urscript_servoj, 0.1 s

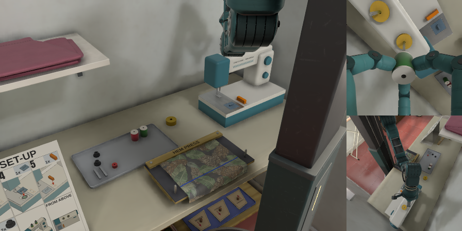R joints 53 56 89 -20 -108 -162, 383 -453 357, 1 0 -100, -12 99 0, 26, tips 0 -22 135, 18 10 136, -18 11 136. Torso joints 677. Base. Camera -260 671 771, 56 -62 -55, -75 -66 -2
servoj([0.9193, 0.9848, 1.5542, -0.3408, -1.8872, -2.8262])
rq_move(210)
set_thumb([0.000, -0.022, 0.135])
set_index([0.018, 0.010, 0.136])
set_middle([-0.018, 0.011, 0.136])
set_torso([0.677])
set_base([0.000, 0.000, 0.0000])

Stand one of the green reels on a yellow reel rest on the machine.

servoj([0.9244, 0.9707, 1.5451, -0.3377, -1.8743, -2.8268])
rq_move(235)
set_thumb([0.000, -0.016, 0.132])
set_index([0.006, 0.004, 0.129])
set_middle([-0.007, 0.005, 0.130])
set_base([0.000, 0.000, 0.0003])
